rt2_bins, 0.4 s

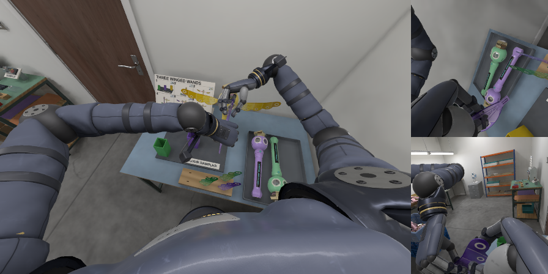R 426 -196 445, -61 46 -64, 49 86 16, 15, tips 15 29 124, 24 58 126, 7 60 125, -10 42 58, -21 41 52. L 368 -161 371, 51 -20 -84, 58 80 16, 0, tips 16 -41 123, 21 -51 126, 4 -49 124, -12 -47 121, -27 -49 109. Base. Head -16 57. Camera 117 -20 811, 52 -15 -84, -28 -96 0

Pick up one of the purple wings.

0 148 114 145 126 126 124 41 128 111 129 127 145 129 128 149 128 128 128 131 128 127 131 128 128 128 128 128 128 254 128 128 128 128 128 128 128 128 128 128 128 128 128 128 128 128 128 128 128 128
